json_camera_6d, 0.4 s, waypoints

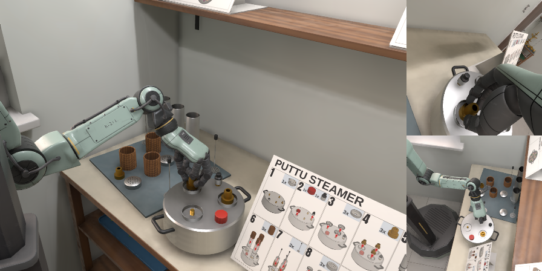R -33 123 1028, -4 88 48, 94 20 -28, 20, tips 20 37 148, 32 76 150, 7 76 149, -13 52 68. Base. Camera 752, 3 -87 -49
{"arm": {"position": [-0.033, 0.123, 1.028], "rotation": [0.343, -0.441, 0.830, 0.939, 0.198, -0.283], "gripper": 0.020, "thumb": [0.020, 0.037, 0.148], "index": [0.032, 0.076, 0.150], "middle": [0.007, 0.076, 0.149], "ring": [-0.013, 0.052, 0.068]}, "base": [0.000, 0.000, 0.000]}

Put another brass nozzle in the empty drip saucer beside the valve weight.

{"arm": {"position": [-0.033, 0.123, 1.028], "rotation": [-0.184, -0.485, 0.855, 0.982, -0.061, 0.177], "gripper": 0.021, "thumb": [0.020, 0.036, 0.148], "index": [0.032, 0.075, 0.149], "middle": [0.007, 0.075, 0.149], "ring": [-0.013, 0.052, 0.069]}, "base": [0.000, 0.000, 0.000]}
